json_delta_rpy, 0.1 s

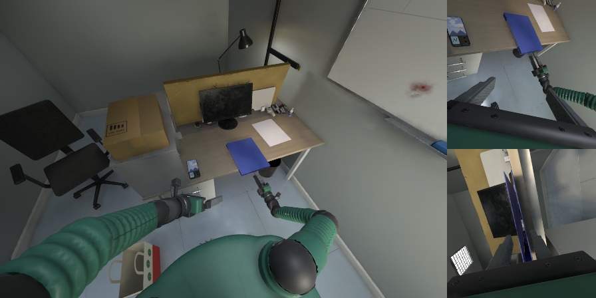R 523 -422 761, 100 0 0, 0 0 -100, 39. L 366 -53 1051, 29 -61 -73, -58 -72 38, 110. Base. Head -20 50. Camera 104 -29 1679, 60 -22 -77, -34 -94 0

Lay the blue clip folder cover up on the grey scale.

{"right": {"position": {"x": 6.7, "y": 0.9, "z": 0.1}, "grip": 0.32}}
